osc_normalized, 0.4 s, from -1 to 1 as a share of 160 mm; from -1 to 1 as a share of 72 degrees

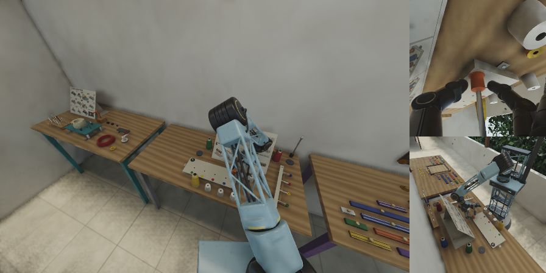R 626 11 29, -22 55 -81, -97 -19 13, 37, tips 0 -31 176, 30 125 157, 0 29 178, -30 125 157. Base. Camera 26 207 827, 77 3 -64, 3 -100 0

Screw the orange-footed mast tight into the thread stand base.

[-0.005, -0.010, -0.004, 0.000, 0.000, 0.000, 0.58, 0.000, 0.024, 0.000, 0.000, 0.000, 0.000, 0.000, -0.024, 0.000, 0.000, 0.000, 0.000, 0.000, 0.000, 0.000]
